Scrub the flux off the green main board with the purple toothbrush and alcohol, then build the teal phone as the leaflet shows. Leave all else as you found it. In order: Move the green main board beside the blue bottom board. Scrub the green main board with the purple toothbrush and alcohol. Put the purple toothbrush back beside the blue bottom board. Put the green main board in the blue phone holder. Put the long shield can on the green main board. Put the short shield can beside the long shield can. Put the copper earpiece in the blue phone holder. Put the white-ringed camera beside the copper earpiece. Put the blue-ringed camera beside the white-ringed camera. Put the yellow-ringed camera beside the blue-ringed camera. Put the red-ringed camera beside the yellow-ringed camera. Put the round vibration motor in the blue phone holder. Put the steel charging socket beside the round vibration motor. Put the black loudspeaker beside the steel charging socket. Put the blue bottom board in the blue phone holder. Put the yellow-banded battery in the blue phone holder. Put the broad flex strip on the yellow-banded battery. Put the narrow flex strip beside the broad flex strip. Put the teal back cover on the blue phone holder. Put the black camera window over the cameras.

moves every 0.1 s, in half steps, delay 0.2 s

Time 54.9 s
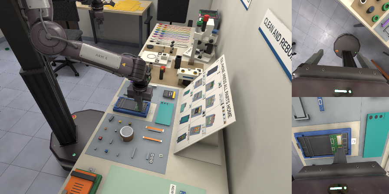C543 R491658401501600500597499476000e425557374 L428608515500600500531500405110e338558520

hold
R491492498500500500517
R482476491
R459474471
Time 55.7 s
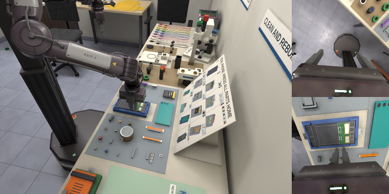C543 R481654394500600500597500476017e417554367 L428608515500600500531500405110e338559520

R422504445e444462464
R423504446e448458465
R426504448e455458470
R439512461
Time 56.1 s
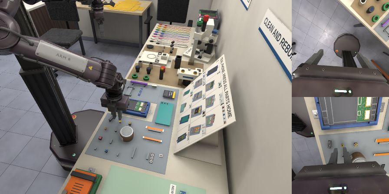C543 R463655381500600500597500476017e404546358 L428608515500600500531500405110e338558520

R460520474
R479516489
hold
hold
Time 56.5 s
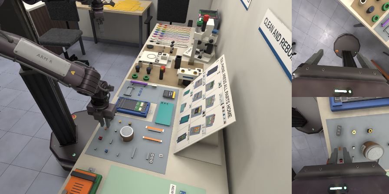C543 R452658373500600500597500476017e397539353 L428608515500600500531500405110e338558520

hold
hold
hold
R497508500
R499518502500500500497
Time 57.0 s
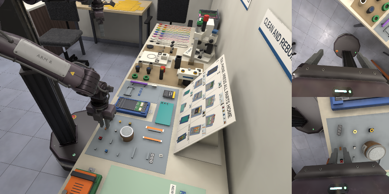C543 R452658373500600500597500476017e397539353 L428608515500600500531500405110e338558520

R499516502
R497508500
R499502502
R499500502500500500497
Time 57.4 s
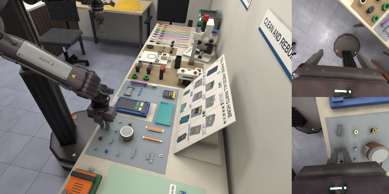C543 R452661373500600500597500476017e397541355 L428608515500600500531500405110e338558520

hold
R497498500500500500497
hold
R499498502500500500497
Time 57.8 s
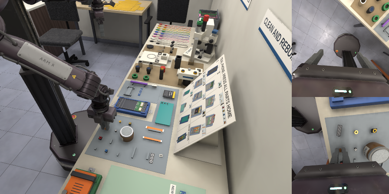C543 R452662373500600500597500476007e398541355 L428608515500600500531500405110e338558520

hold
hold
R497498500500500500508
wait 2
R508484506
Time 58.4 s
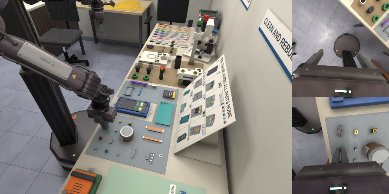C543 R452662373500600500597500476006e398541355 L428608515500600500531500405110e338558520

R522468514
R547472531
R568484542
R581488549
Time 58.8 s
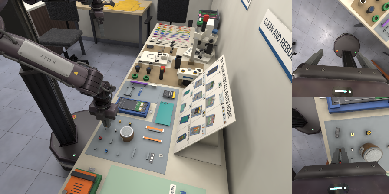C543 R455658375500600500597500476006e398541354 L428608515500600500531500405110e338558520

R584488552
R584488552
R582488551
R579488551
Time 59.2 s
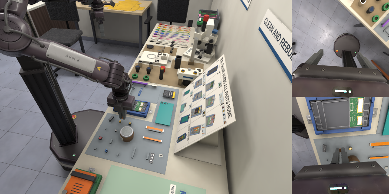C543 R474655386500600500597500476006e409548360 L428608515500600500531500405110e338558520

R575492547
R556504536
R537514524
R519510512
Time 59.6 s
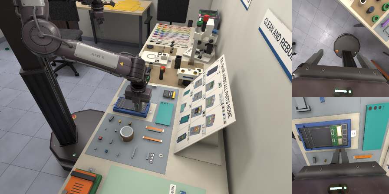C543 R491654396500600500597500476006e423554370 L428608515500600500531500405110e338558520

R504502505
hold
hold
R497500500
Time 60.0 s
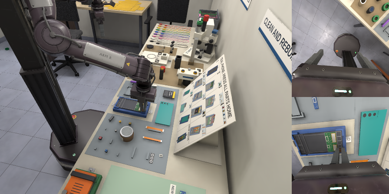C543 R495656398500600500597500476006e428556374 L428608515500600500531500405110e338558521

R499504502
R499506502
hold
R496500502
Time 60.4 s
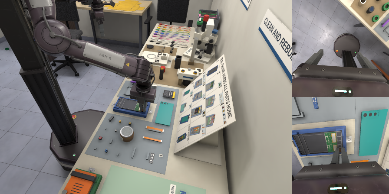C543 R495657398500600500597500476006e428556374 L428608515500600500531500405110e338558520

hold
hold
hold
R500498500500502500510
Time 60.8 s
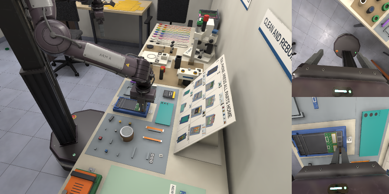C543 R494657399500600500597500476006e428556374 L428608515500600500531500405110e338558520

R500498500500502500505
R497498500
hold
hold
hold
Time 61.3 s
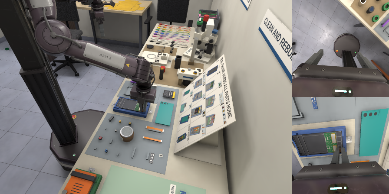C543 R495657398500600500597500475006e428556374 L428608515500600500531500405110e338558520

hold
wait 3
R499494502
R499492502
R498494503
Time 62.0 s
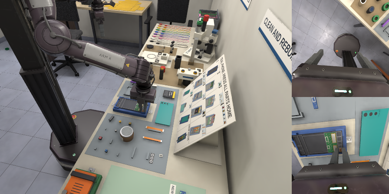C543 R494657398500600500597500475011e428556374 L428608515500600500531500405110e338558520

hold
R499498504
R499498502498500499489
R499498502
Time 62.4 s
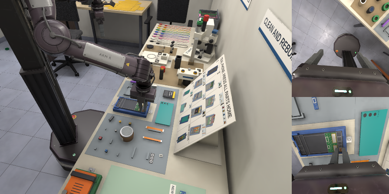C543 R495657399500600500597500475011e428556374 L428608515500600500531500405110e338558520

hold
hold
hold
hold
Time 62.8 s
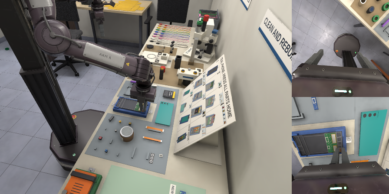C543 R495657399500600500597500475000e428556374 L428608515500600500531500405110e338558520

hold
R497502500
R497506500
R499508502
R499506502
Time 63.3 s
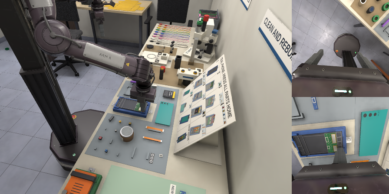C543 R495657399500600500597500475000e428556374 L428608515500600500531500405110e338558520

hold
hold
hold
R492484497502508501518e484504498
R484468488502520501500
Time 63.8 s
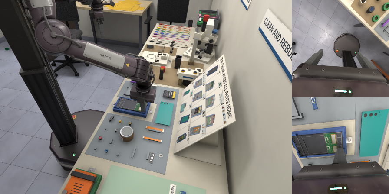C543 R495658399500600499597500475000e428556375 L428608515500600500531500405110e338558520

R468470473500542500500
R452484461498562499500
R444494454500572500500
R447496454500576500500
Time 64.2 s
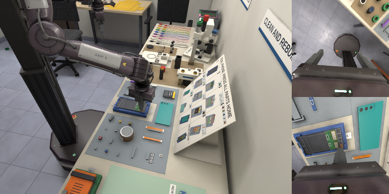C543 R492653396500600500591500459000e422557373 L429608515500600500531500405110e338558520

R448496453500576500500
R447496454500576500500
R447496454500576500500
R447498454498576499500
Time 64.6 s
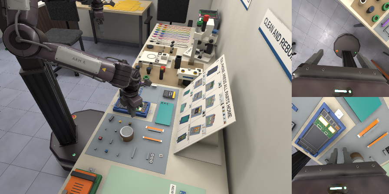C543 R480652385500600500555500417018e407558373 L428608515500600500531500405110e338558520

R447500454498574499500
R450506457500568500500
R463524469500548500500
R479538484500528500500
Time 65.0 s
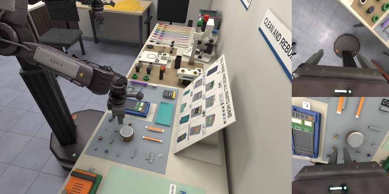C543 R469652375501600500500500400018e394558377 L428608515500600500531500405110e338558520

R490526493
hold
hold
hold
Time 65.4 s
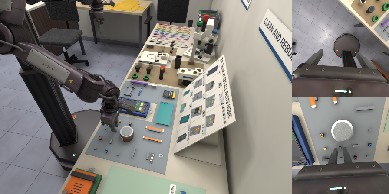C543 R464658370500600500475501403018e391559380 L428608515500600500531500405110e338558520

R499508502
R500518503500500500497
R500516503
R499508502
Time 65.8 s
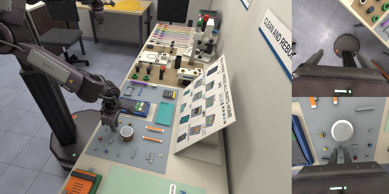C543 R464659370500600500476500403018e391559380 L428608515500600500531500405110e338558520

R497504500
R497500500500498500497
hold
R499498502500500500497
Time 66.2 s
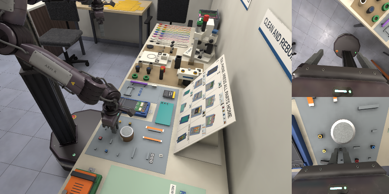C543 R464662370500600500475500403015e392559380 L428608515500600500531500405110e338558520

hold
R499498502498500499497
hold
R497498500500500500500
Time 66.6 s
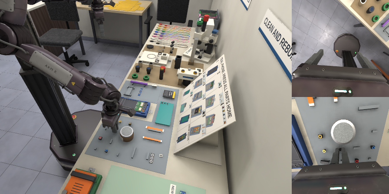C543 R464661370500600500476500403008e392559380 L428608515500600500531500405110e338558520

hold
hold
R509482512
R523466526
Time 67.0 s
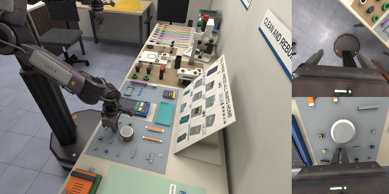C543 R464661370500600500476500403007e392559380 L428608515500600500531500405110e338558520

R546470548
R563482569
R574486577
R574486577
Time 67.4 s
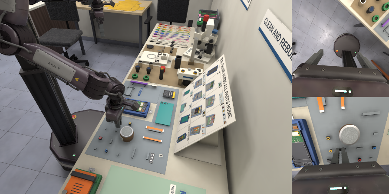C543 R469657376500600500476500403007e394561382 L428608515500600500531500405110e338558520

R574486577
R569490574
R553504556
R533516536
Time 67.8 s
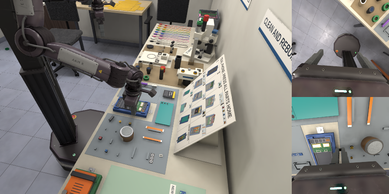C543 R486654393500600500476500403007e407565389 L429608515500600500531500405110e338558520

R515514517
R504504505
hold
hold
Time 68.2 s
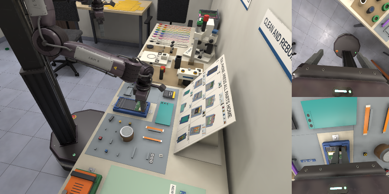C543 R495656402500600500476500403007e416566392 L428608515500600500531500405110e338558520

R499500502
R499504502
R500504500
R498502499
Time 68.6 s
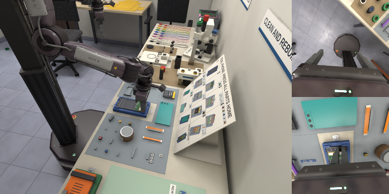C543 R495656402500600500476500403007e416566392 L428608515500600500531500405110e338558520

hold
hold
R499500502500500500505
hold
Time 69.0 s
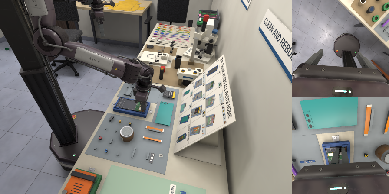C543 R495657402500600500476500403007e416565392 L428608515500600500531500405110e338558520

hold
hold
R497498500
R497492500
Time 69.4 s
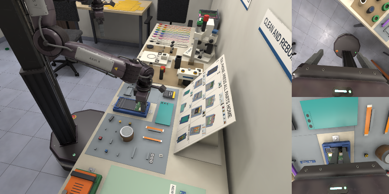C543 R495657402500600500476500403012e417565392 L428608515500600500531500405110e338558520

R497488500
hold
R498496503
R498498503500500500488
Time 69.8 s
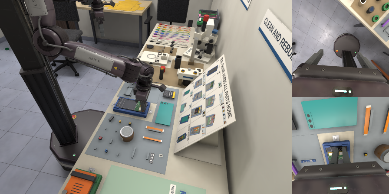C543 R495656402500600500476500403012e416566392 L428608515500600500531500405110e338558520

hold
hold
hold
hold
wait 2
